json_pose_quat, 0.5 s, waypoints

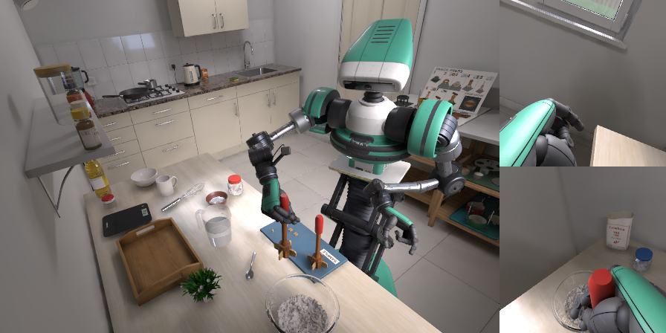R 540 3 303, -27 60 -75, 95 28 -12, 0, tips 14 54 120, 22 44 123, 5 37 118, -11 43 55, -22 42 51. L 296 240 141, 79 22 -57, 27 -96 -1, 38, tips 15 -10 124, 15 -83 125, 6 -43 74, -10 -40 66, -21 -39 60. Base. Camera 1071 366 855, -62 -61 -49, -67 74 -8
{"right": {"position": [0.540, 0.003, 0.303], "rotation": [0.312, -0.576, -0.737, -0.165], "gripper": 0.000, "thumb": [0.014, 0.054, 0.120], "index": [0.022, 0.044, 0.123], "middle": [0.005, 0.037, 0.118], "ring": [-0.011, 0.043, 0.055], "little": [-0.022, 0.042, 0.051]}, "left": {"position": [0.296, 0.240, 0.141], "rotation": [0.065, -0.879, -0.117, -0.458], "gripper": 0.038, "thumb": [0.015, -0.010, 0.124], "index": [0.015, -0.083, 0.125], "middle": [0.006, -0.043, 0.074], "ring": [-0.010, -0.040, 0.066], "little": [-0.021, -0.039, 0.060]}, "base": [0.000, 0.000, 0.000]}

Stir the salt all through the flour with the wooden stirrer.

{"right": {"position": [0.432, -0.028, 0.263], "rotation": [0.318, -0.562, -0.747, -0.157], "thumb": [0.012, 0.075, 0.107], "index": [0.018, 0.031, 0.115], "middle": [0.004, 0.032, 0.114], "ring": [-0.010, 0.043, 0.055]}, "left": {"position": [0.296, 0.240, 0.142], "gripper": 0.037, "ring": [-0.010, -0.039, 0.065], "little": [-0.021, -0.039, 0.059]}}
